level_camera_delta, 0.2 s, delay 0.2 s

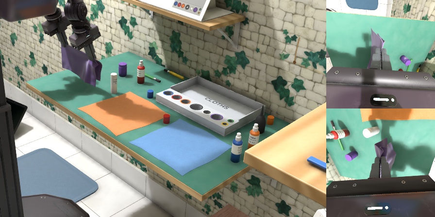R -245 694 1685, 23 95 23, -67 33 -66, 2. L -378 694 1819, 23 95 23, 67 -32 66, 2. Base. Camera 852, 2 48 88, 100 -5 0

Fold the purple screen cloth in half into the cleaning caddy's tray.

R501481502509500492499 L500482502508500492499 B500500500
